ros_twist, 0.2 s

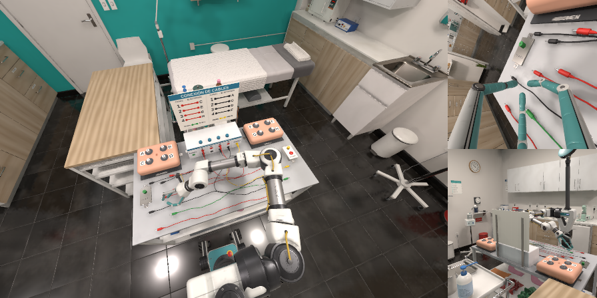R 462 236 77, 5 76 -65, -4 -65 -76, 25, tips 0 -19 199, 16 10 199, -17 10 199. Base. Camera 151 -25 969, 53 -15 -84, -27 -96 0

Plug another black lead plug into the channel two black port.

twist: {linear: {x: -0.054, y: 0.130, z: -0.073}, angular: {x: 0.00, y: 0.01, z: 0.15}}
gripper: {position: 0.025}
thumb: {thumb_x: 0.000, thumb_y: 0.000, thumb_z: 0.000}
index: {index_x: 0.000, index_y: 0.000, index_z: 0.000}
middle: {middle_x: 0.000, middle_y: 0.000, middle_z: 0.000}
cmd_vel: {linear: {x: 0.000, y: 0.000}, angular: {z: 0.00}}
